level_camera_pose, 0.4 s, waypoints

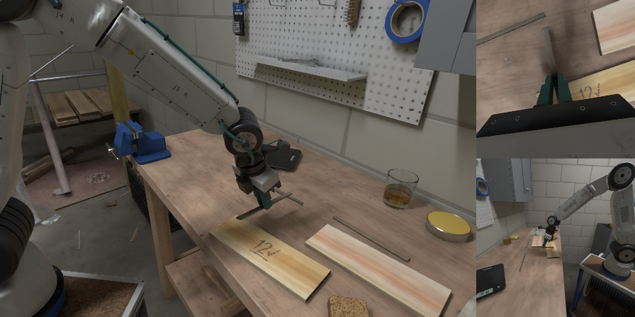R 66 432 611, 27 94 22, 62 1 -79, 11. Camera 509, 0 45 89, 100 0 0
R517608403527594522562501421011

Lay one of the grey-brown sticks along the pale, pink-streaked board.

R535608390534594505514500401000
